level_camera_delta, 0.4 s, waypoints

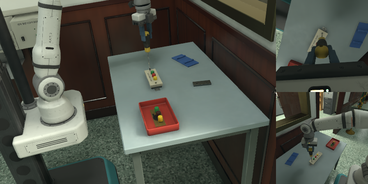R -13 452 1243, 1 100 0, 73 -1 68, 31. Base. Camera 1414, -6 51 86, 99 12 0

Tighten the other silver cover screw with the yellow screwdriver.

R500503499500533500491
